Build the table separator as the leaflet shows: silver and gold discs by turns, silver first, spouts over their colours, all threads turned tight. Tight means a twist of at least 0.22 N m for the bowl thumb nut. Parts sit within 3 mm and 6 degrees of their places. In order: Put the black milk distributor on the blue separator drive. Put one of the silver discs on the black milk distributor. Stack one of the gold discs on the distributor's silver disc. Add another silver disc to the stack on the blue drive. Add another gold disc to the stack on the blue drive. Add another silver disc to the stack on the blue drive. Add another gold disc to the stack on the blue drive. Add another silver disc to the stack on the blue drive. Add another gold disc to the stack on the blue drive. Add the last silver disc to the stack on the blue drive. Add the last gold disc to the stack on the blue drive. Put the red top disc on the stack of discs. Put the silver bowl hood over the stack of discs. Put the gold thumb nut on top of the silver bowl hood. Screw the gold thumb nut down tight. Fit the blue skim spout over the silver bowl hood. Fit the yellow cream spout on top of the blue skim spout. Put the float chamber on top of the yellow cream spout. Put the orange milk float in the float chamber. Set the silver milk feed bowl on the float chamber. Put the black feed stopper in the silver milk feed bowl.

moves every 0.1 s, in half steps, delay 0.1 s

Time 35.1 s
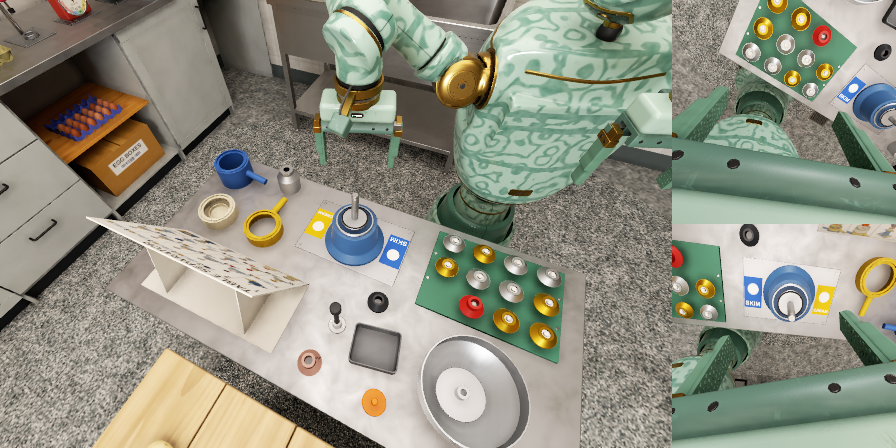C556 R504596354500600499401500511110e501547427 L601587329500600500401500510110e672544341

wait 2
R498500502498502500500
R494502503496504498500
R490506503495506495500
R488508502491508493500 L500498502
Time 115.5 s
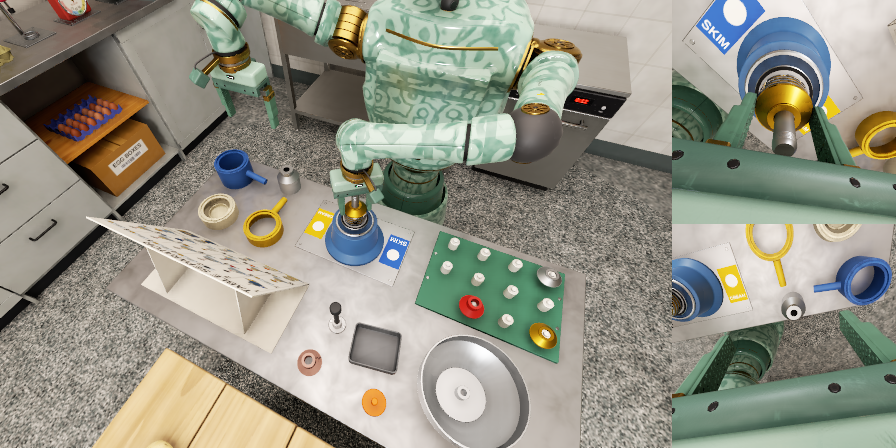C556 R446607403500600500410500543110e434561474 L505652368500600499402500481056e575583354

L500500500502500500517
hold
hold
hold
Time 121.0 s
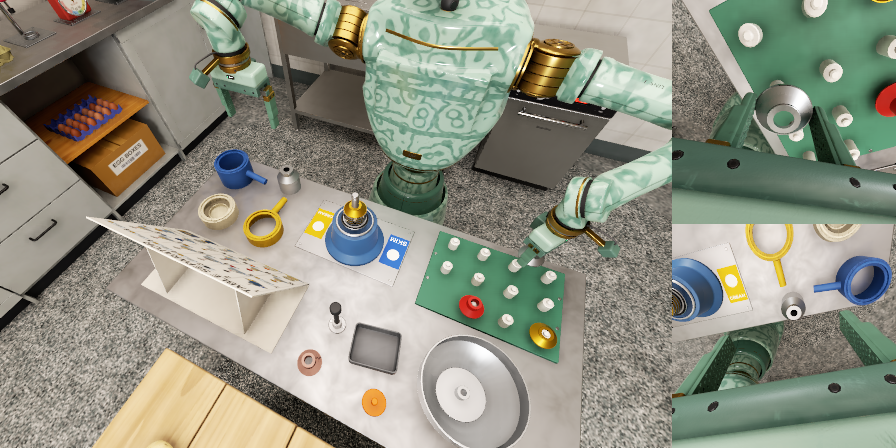C556 R446607403500600500410500543110e434561474 L610664339501600500412501452057e673593369

L406464528
L406462526
L406464526
L404464528
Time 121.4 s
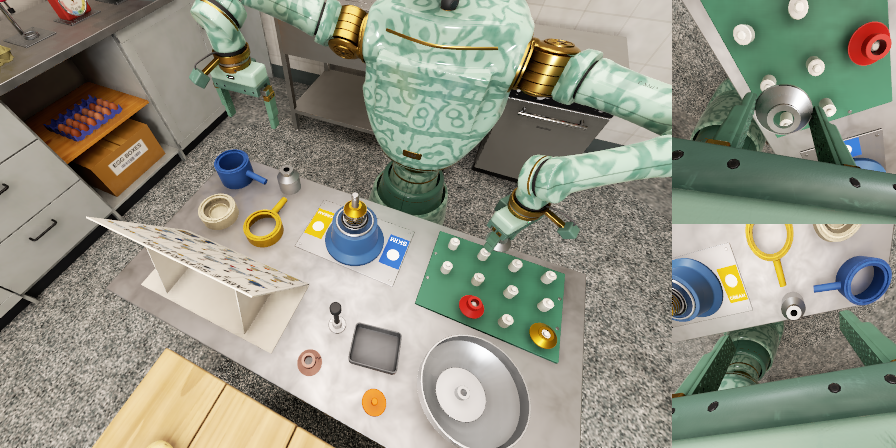C556 R446607403500600500410500543110e434561474 L586655345501600500412501452057e659588357

L404464528
L404462528
L404462528
L406464526
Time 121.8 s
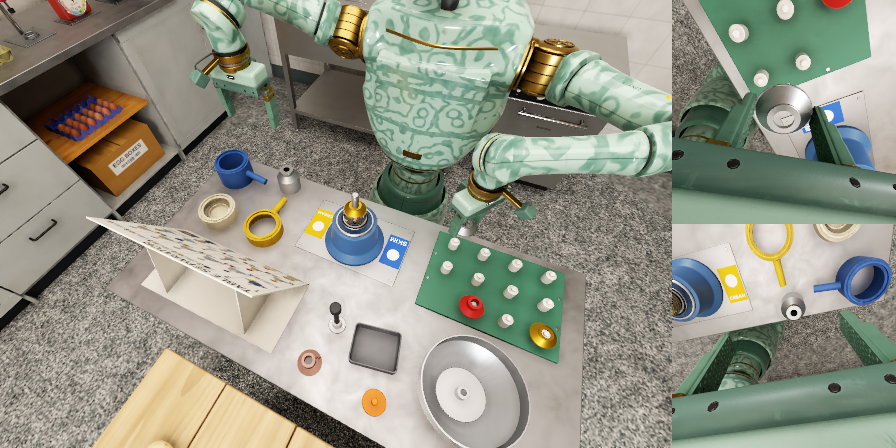C556 R446607403500600500410500543110e434561474 L565647351501600500412501452057e639583348

L406464526
L404462526
L404462526
L404464526
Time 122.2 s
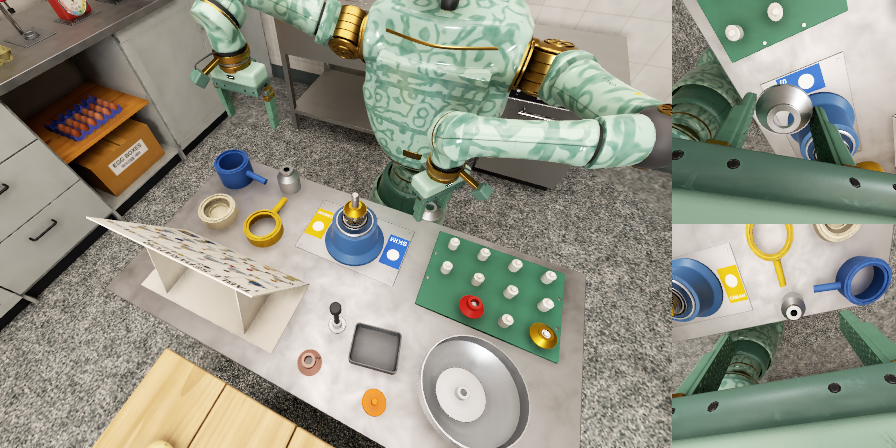C556 R446607403500600500410500543110e434561474 L544639357501600500412501452057e617579344

L404468526
L404474528
L400484528
L402494526
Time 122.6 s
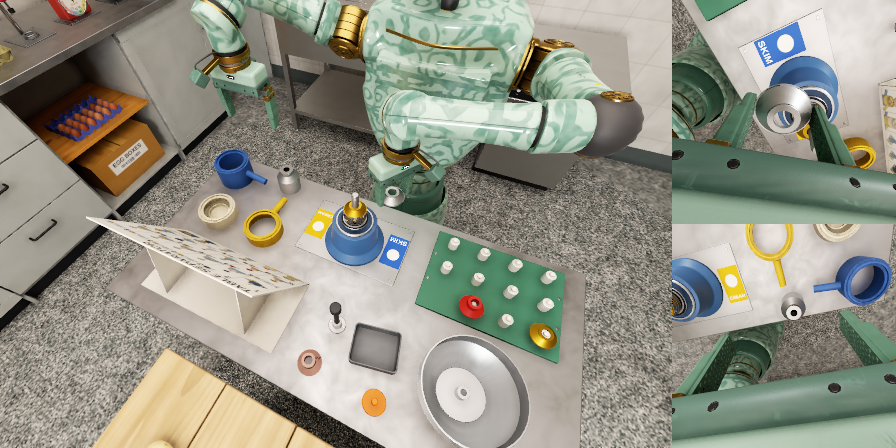C556 R446607403500600500410500543110e434561474 L523633363501600500412501452057e596575347

L414502524
L433506518
L465504508
hold
